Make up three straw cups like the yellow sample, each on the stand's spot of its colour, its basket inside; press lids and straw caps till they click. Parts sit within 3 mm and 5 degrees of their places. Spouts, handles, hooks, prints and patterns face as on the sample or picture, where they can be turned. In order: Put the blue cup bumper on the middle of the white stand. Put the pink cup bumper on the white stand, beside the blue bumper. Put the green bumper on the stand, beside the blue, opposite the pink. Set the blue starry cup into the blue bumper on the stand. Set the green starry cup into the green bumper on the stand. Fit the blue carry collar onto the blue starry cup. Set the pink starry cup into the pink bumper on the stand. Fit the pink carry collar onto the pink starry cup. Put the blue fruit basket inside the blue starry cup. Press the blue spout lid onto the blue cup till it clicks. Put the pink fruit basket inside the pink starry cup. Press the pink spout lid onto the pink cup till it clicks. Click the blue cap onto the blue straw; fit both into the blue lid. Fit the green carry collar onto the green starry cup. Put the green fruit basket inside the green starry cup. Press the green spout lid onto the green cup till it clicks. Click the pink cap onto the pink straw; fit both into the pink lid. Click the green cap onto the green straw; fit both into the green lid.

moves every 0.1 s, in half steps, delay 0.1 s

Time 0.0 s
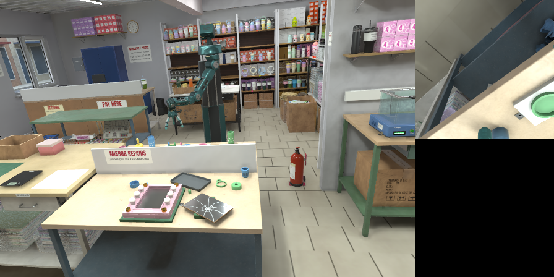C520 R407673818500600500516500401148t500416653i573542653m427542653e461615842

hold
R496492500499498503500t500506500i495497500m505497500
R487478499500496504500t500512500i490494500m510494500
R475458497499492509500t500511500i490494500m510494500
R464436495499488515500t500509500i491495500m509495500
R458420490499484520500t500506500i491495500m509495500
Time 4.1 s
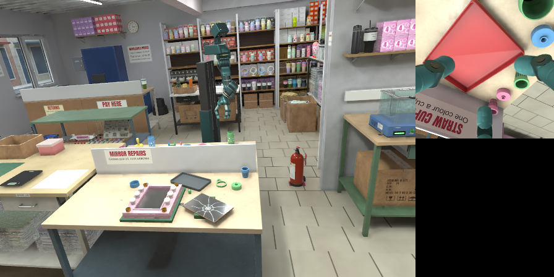C520 R523640737492596475598503479070t500456652i538522653m462522653e537609809

B512501575
B511501569
B510501565
B509501560
B509501554
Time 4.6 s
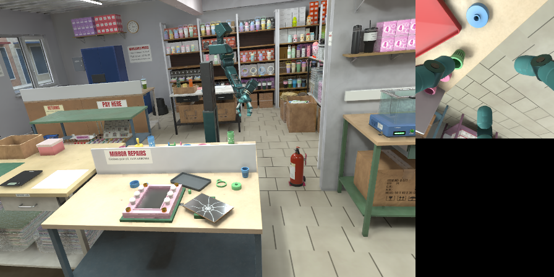C520 R565640742499596474600503505070t500456652i538522653m462522653e561609815

B508501547
R498498501 B507501540
B505501534
R496500500 B504501527
B503501519
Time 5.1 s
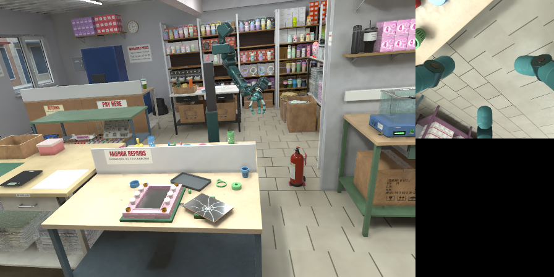C520 R589640751503596474598503520070t500456652i538522653m462522653e574610822

B502501511
R497500499
hold
hold
hold
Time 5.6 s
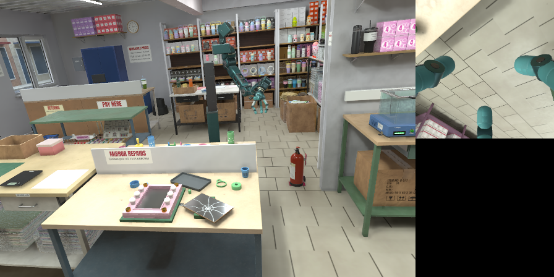C520 R593640752504596474597503523070t500456652i538522653m462522653e577610824

hold
hold
B501500500
B503500497
B507500492
B513500486
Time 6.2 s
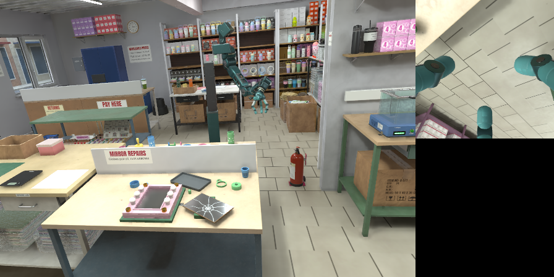C520 R593640752504596474597503523070t500456652i538522653m462522653e578610824

B519500480
B523499474
R504502499 B528499469
B533499465
B537498461
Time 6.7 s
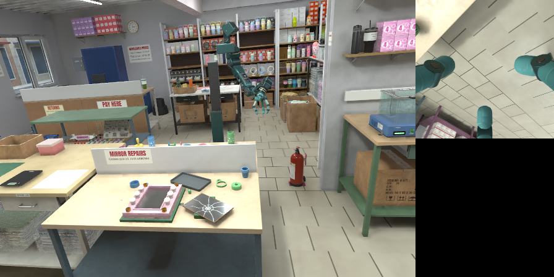C520 R595640747502596474599503516070t500456652i538522653m462522653e584610821

B541498455
B546497452
R502500499 B550497449
B554497446
B557496445
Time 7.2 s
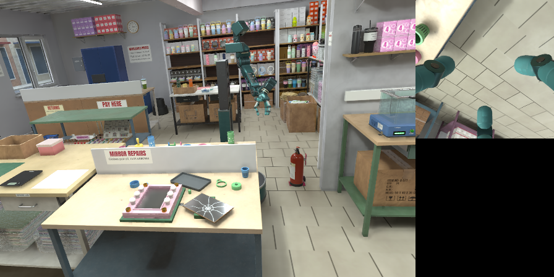C520 R596640736497596474600503500070t500456652i538522653m462522653e597610811

B561496441
B564495439
R499502498 B567495437
B569495435
B571495434
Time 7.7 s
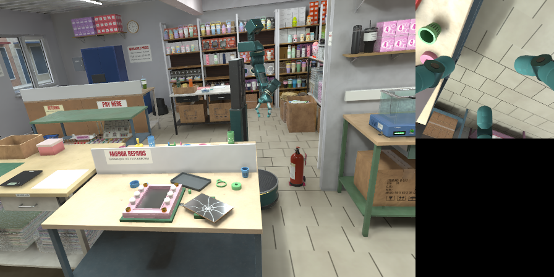C520 R595640721492596475597502477070t500456652i538522653m462522653e612610794

B573495432
B575494430
R499500498 B576494429
B577494429
B577494429
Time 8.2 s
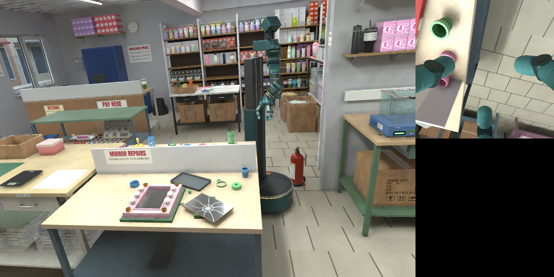C520 R591640704485596478588503453070t500456652i538522653m462522653e626610770

B577494428
B577494428
B577494428
B576494429
B576494430
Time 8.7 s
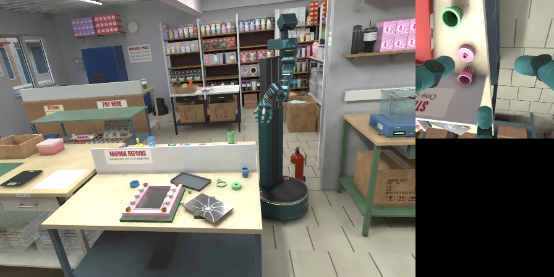C520 R582640687480596483572503431070t500456652i538522653m462522653e634610742

B574494432
B571495434
B570495436
B568495438
B565496442
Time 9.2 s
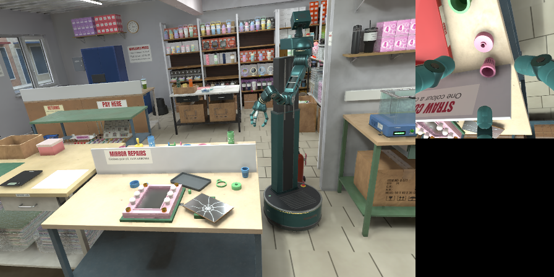C520 R569640675476596489552503414070t500456652i538522653m462522653e633610714

B562496446
B558497448
B555497451
B552497456
B548498458
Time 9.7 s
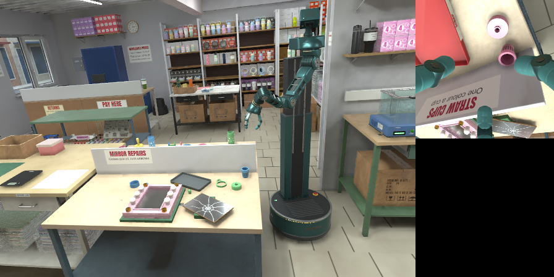C520 R556640667474596494533503406070t500456652i538522653m462522653e627610692

R500500500 B543498463
B540499467
B535499471
B531499475
B526500479
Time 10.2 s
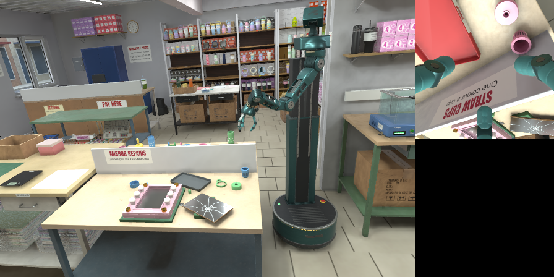C520 R547640663474596498519503402070t500456652i538522653m462522653e620610677

B521500485
R502500499 B516500488
B511500490
B506500494
hold
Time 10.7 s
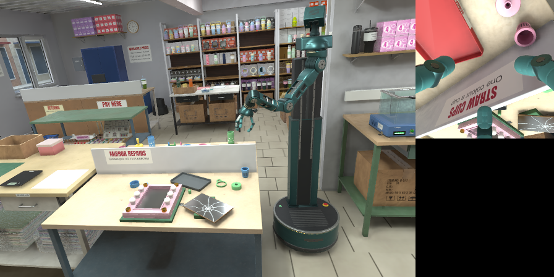C520 R544640660474596499514503401070t500456652i538522653m462522653e617610670

hold
B500500500
B504500501
B512500502
B521500504
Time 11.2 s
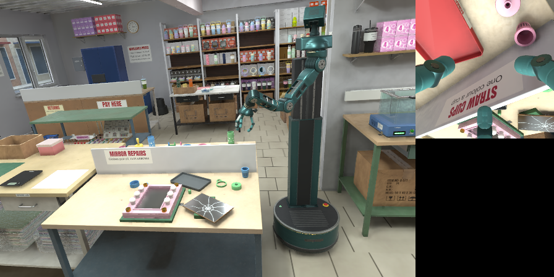C520 R544640660474596499514502401070t500456652i538522653m462522653e617610669

B530500508
B539501512
B547501514
B553501514
B559501514
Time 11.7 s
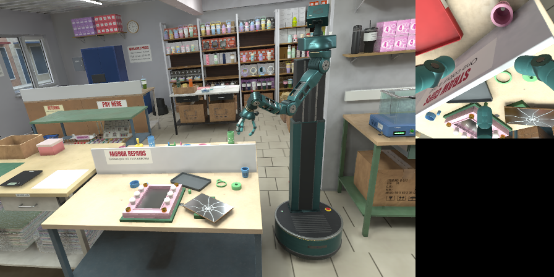C520 R543640638474596498516502401070t500456652i538522653m462522653e616610651

B564502515
B568502515
B571502515
B573502514
B573502514
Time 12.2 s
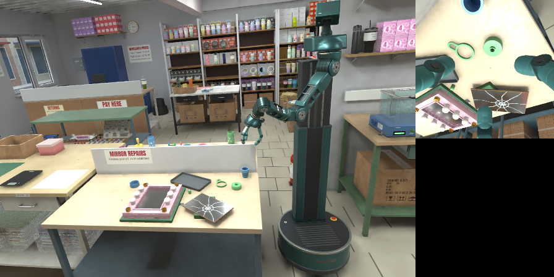C520 R545640596474596497521503402070t500456652i538522653m462522653e617610614

B571501512
B570501512
B566501512
B562501512
B556501510
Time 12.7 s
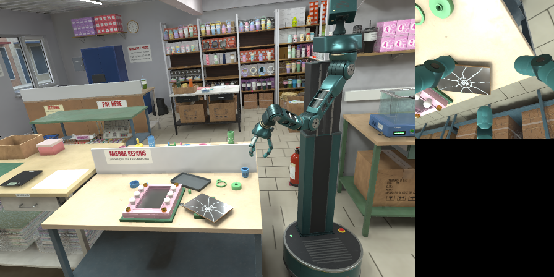C520 R549640553474596496526503403070t500456652i538522653m462522653e620610574

B550501509
B543501508
B535501506
B527501504
B517501501
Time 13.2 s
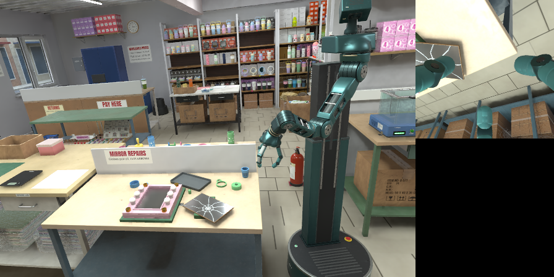C520 R553640525474596495529503404070t500456652i538522653m462522653e624610548

B508501500
hold
hold
hold
hold
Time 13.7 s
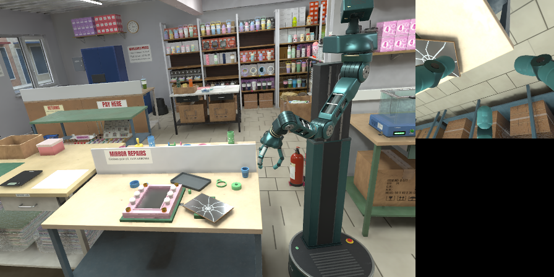C520 R553640523474596495529503404070t500456652i538522653m462522653e624610543

hold
hold
hold
hold
B500500500
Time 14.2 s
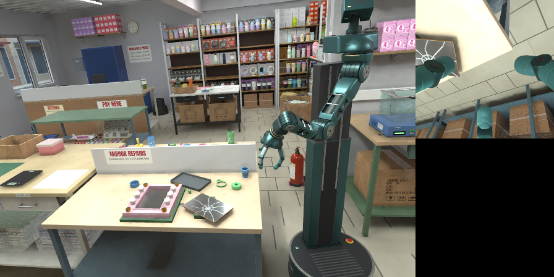C520 R553640522474596495529503404070t500456652i538522653m462522653e624610543

B502500498
B507500495
B513500490
B519500483
B525499477
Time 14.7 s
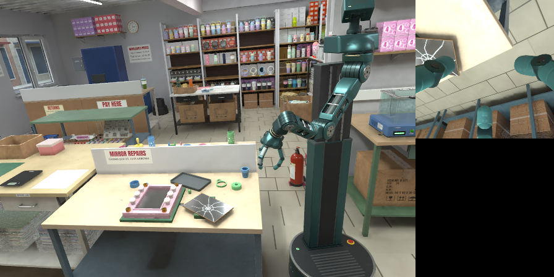C520 R553640521474596495528502404070t500456652i538522653m462522653e624610541

B530499473
B535499469
B541498466
R500500500 B547498461
B551497459
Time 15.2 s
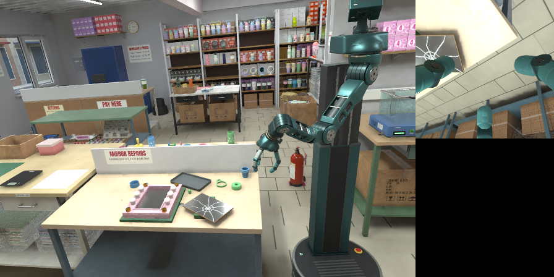C520 R546640515474596497519502402070t500456652i538522653m462522653e620610529

R499502496 B555497456
B559497454
B563497453
R498500501 B566496450
B568496448
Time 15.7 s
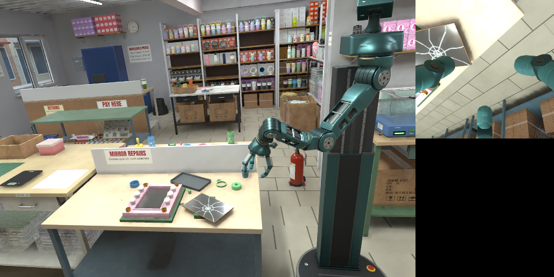C520 R535640507474596502503502400070t500456652i538522653m462522653e610610509

B572496447
B574496446
B575495444
B576495444
B576495445
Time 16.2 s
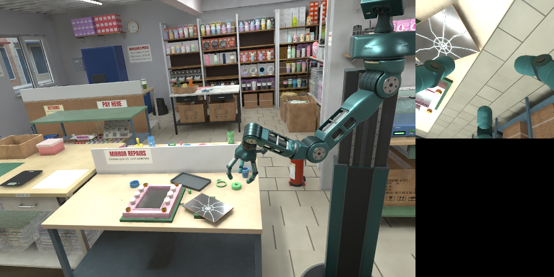C520 R518640499474596507482503402070t500456652i538522653m462522653e592610487

B577495445
B577495445
B576496446
B574496446
B572496446
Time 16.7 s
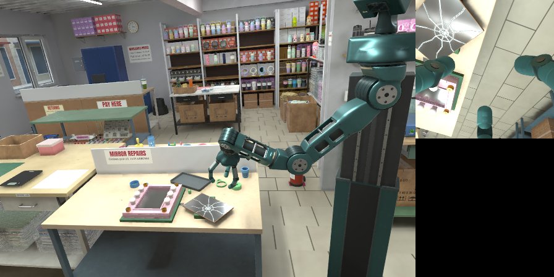C520 R500640493477596512462503407070t500456652i538522653m462522653e570610466

B571496448
B568496451
B565496453
B561496455
B558497459
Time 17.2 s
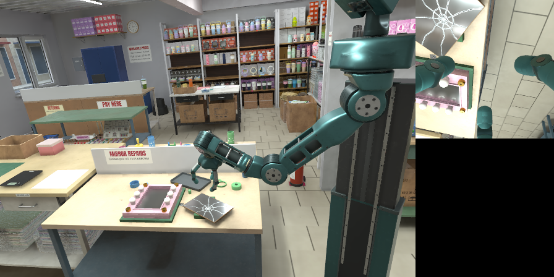C520 R482640493479596517445503416070t500456652i538522653m462522653e545610452

B553497463
B550498466
B544498469
B540498474
R502500499 B534499478
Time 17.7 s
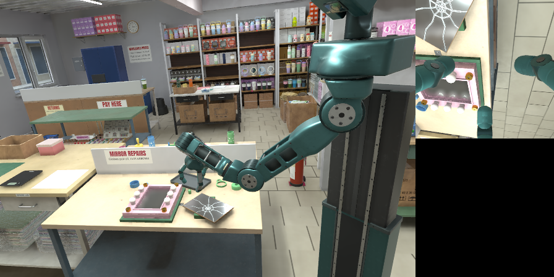C520 R470640495482596519434503425070t500456652i538522653m462522653e526610445

B529499484
R502498499 B523499487
B517499490
B511499495
B506499497
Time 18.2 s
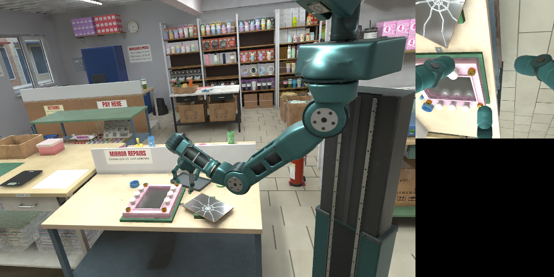C520 R463640495483596520429503429070t500456652i538522653m462522653e515610442

hold
hold
hold
hold
hold
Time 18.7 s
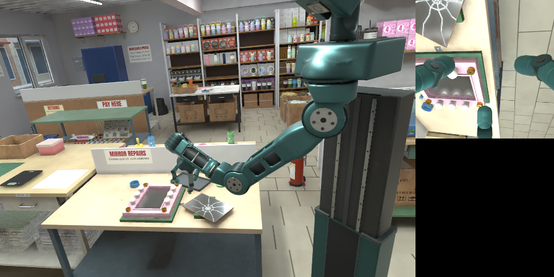C520 R463640495483596520429503429070t500456652i538522653m462522653e514610441

hold
hold
hold
B501500500
B503500498
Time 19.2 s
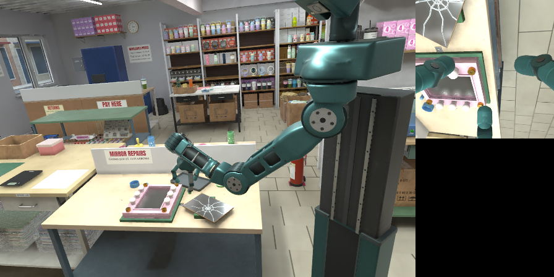C520 R463640495483596520429503430070t500456652i538522653m462522653e514610442

B508500494
B514500489
B520500487
B525500485
B530500482
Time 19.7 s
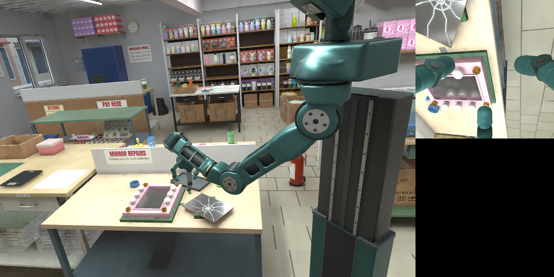C520 R461640498484596521426502433070t500456652i538522653m462522653e510610442

B535500478
R500500500 B540500474
B545499468
B549499463
B553499460
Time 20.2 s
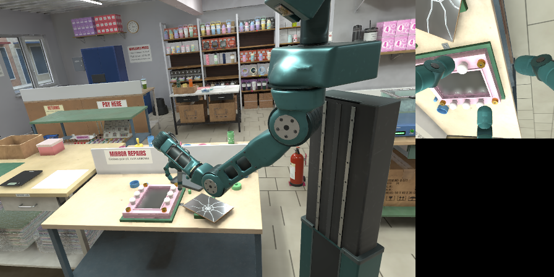C520 R453639501487596523419502442070t500456652i538522653m462522653e496610440

B557499457
R498500501 B560498452
B564498447
B567497445
B569497443
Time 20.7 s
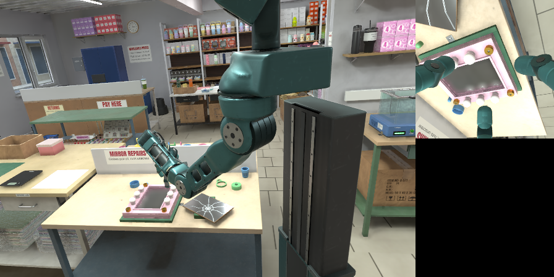C520 R440639509491596525410503456070t500456652i538522653m462522653e473610442

R499502503 B571497441
B573497440
B575496438
B576496436
B577496437
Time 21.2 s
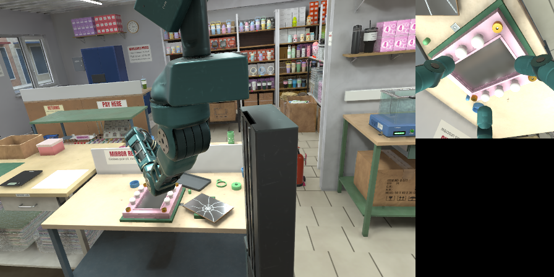C520 R428640522496596526403503477070t500456652i538522653m462522653e446610449

B577496437
B577495437
B576495437
B575496440
B575496441
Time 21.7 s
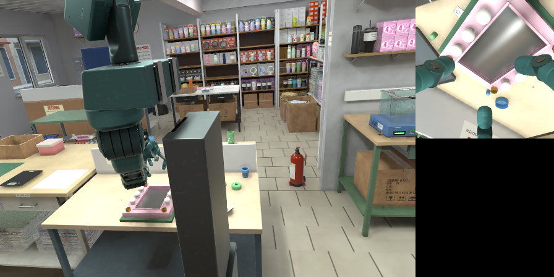C520 R418640538503596526400503500070t500456652i538522653m462522653e419610463

B573496441
B571496441
B568496444
B565496447
B562496451
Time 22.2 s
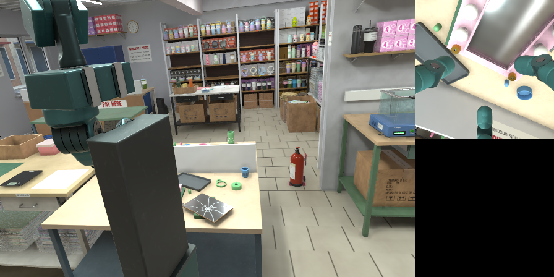C520 R413640555508596525402503522070t500456652i538522653m462522653e397610481

B559497454
R500500500 B555497457
B551497460
B547498463
B542498469
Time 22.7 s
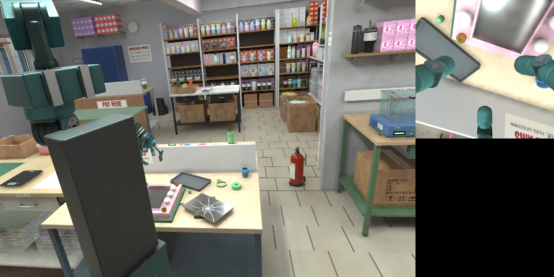C520 R412640568512596523408503538070t500456652i538522653m462522653e384610499

B537498472
B532498476
B527499482
R499498498 B522499488
B517499491
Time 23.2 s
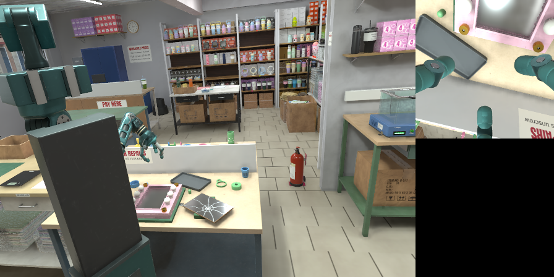C520 R412640577515596522412503547070t500456652i538522653m462522653e377610512

B511499493
B505499497
hold
hold
hold
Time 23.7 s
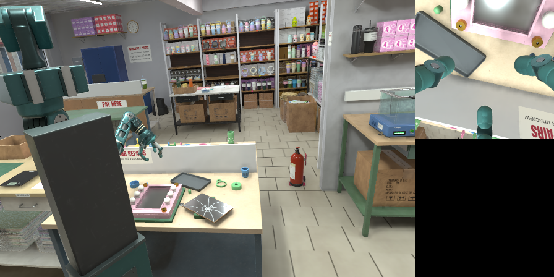C520 R411640579515596522412503548070t500456652i538522653m462522653e374610515

hold
hold
hold
hold
hold
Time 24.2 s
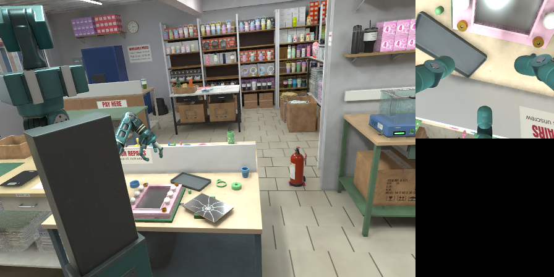C520 R411640579515596522413503548070t500456652i538522653m462522653e374610515

B500500498
B501500489
B502500471
R502500499 B502500453
B503500442
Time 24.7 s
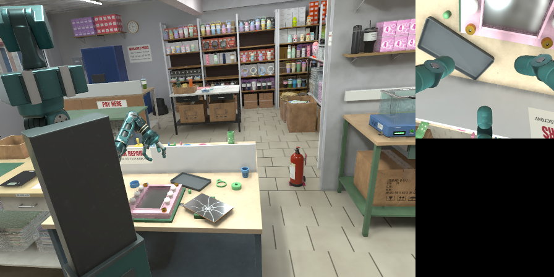C520 R418639577516596521415503553070t500456652i538522653m462522653e377610515

B503500438
R504500499 B503500442
R500500500 B502500454
B501500470
R496498501
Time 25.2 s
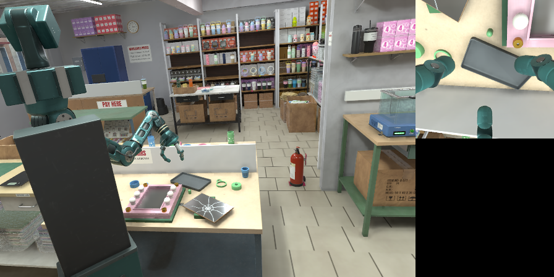C520 R444640567520596517428502569070t500456652i538522653m462522653e391610515

R494498502
hold
hold
hold
R489498515498488501500
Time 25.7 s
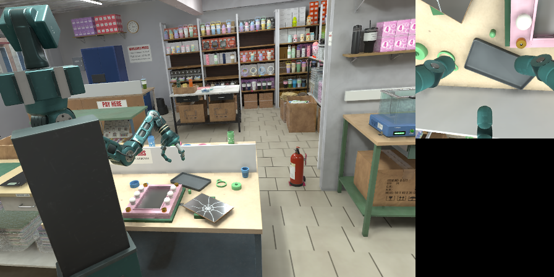C520 R444639566520596517428503569070t500456652i538522653m462522653e392610514

R472494534497474503500
R451490557497456503500
R432488575495440504500
R417486585493430505500
R411486586491426504500
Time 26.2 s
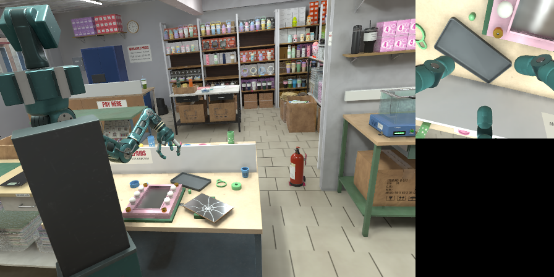C520 R433637579511598519408502540070t500456652i538522653m462522653e389608518

R405486581493424503500
R401484577492424501500
R397484572492424501500
R395486566491424499500
R394486560493426498500
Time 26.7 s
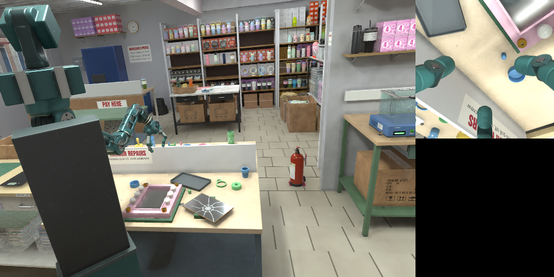C520 R407634600498599512404501472070t500456652i538522653m462522653e379601526

R391486557492426497500
R390486553494424496500
R393486550494426496500
R395486545495428493500
R401486538495434493500
